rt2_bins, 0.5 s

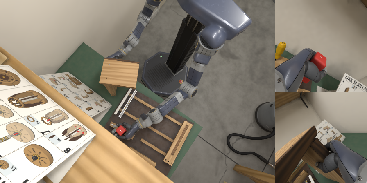R 553 -25 1067, 61 72 -32, 77 -64 1, 22, tips 15 25 125, 21 62 126, 4 62 126, -13 62 122, -28 59 109. L 722 281 1107, 68 -69 -24, -72 -69 -4, 8, tips 19 -29 122, 21 -58 122, 4 -47 122, -12 -52 120, -27 -70 109. Base. Camera 632 376 2103, -14 -20 -97, -82 57 0

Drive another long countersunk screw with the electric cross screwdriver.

0 128 128 128 128 128 128 237 128 127 129 128 128 128 128 128 128 128 128 128 127 128 128 129 128 135 128 128 128 255 128 128 128 128 128 128 128 128 128 128 128 128 128 128 128 128 128 128
